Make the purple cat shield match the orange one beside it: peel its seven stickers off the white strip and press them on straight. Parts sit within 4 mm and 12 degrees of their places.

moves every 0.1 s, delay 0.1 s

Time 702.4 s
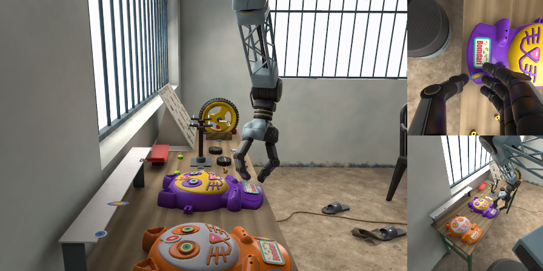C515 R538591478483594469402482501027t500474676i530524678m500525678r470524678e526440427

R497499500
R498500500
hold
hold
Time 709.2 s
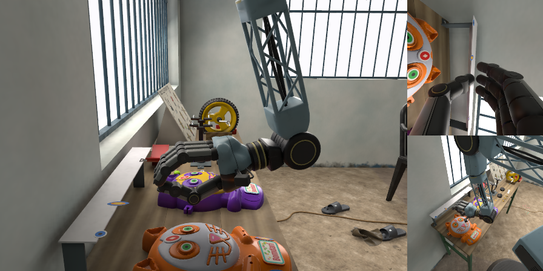C515 R478561394403520486480402500003t500486676i530512678m500512678r470512678e521434393

R488497484500500506500
R493498491500500504500
R496500495
R498500497500500501500
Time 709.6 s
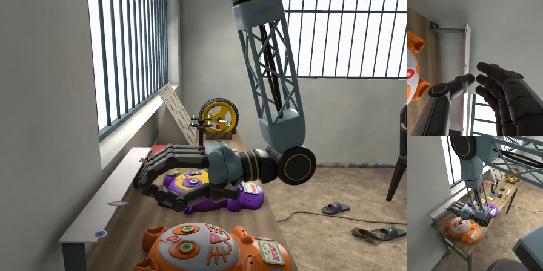C515 R474560388402513487487401499003t500486676i530512678m500512678r470512678e520438389

hold
hold
hold
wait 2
R497506499
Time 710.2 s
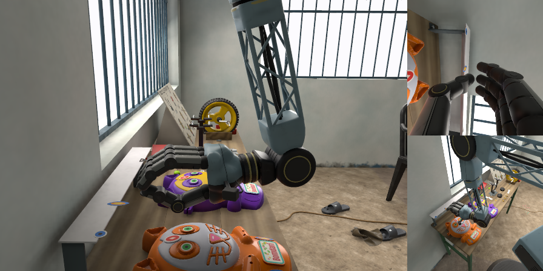C515 R473560388402512487488401499003t500486676i530512678m500512678r470512678e520439389

R494513498
R493518498
R492519498
R492516498
